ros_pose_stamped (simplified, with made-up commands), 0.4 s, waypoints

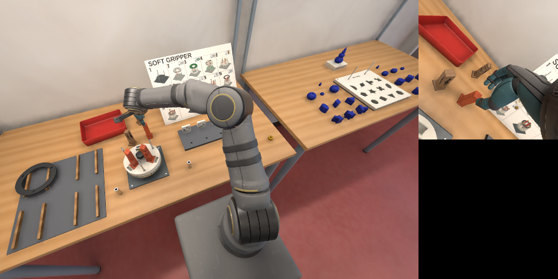R 583 204 118, 0 0 -100, 100 6 0, 33, tips 12 16 105, 18 62 105, 3 62 105. Base. Camera 8 131 663, 55 -23 -80, -38 -93 0
pose: {position: {x: 0.5829, y: 0.2036, z: 0.1178}, orientation: {x: 0.685, y: 0.728, z: 0.002, w: 0.000}}
gripper: {position: 0.0331}
thumb: {thumb_x: 0.0124, thumb_y: 0.0164, thumb_z: 0.1046}
index: {index_x: 0.0182, index_y: 0.0620, index_z: 0.1050}
middle: {middle_x: 0.0032, middle_y: 0.0622, middle_z: 0.1051}
base: {forward: 0.0000, left: 0.0000, turn_left: 0.000}

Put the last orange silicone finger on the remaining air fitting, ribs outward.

pose: {position: {x: 0.5841, y: 0.2027, z: 0.0859}, orientation: {x: 0.685, y: 0.728, z: 0.002, w: 0.000}}
gripper: {position: 0.0330}
thumb: {thumb_x: 0.0126, thumb_y: 0.0159, thumb_z: 0.1045}
index: {index_x: 0.0182, index_y: 0.0621, index_z: 0.1049}
middle: {middle_x: 0.0032, middle_y: 0.0618, middle_z: 0.1051}
base: {forward: -0.0001, left: -0.0001, turn_left: 0.000}
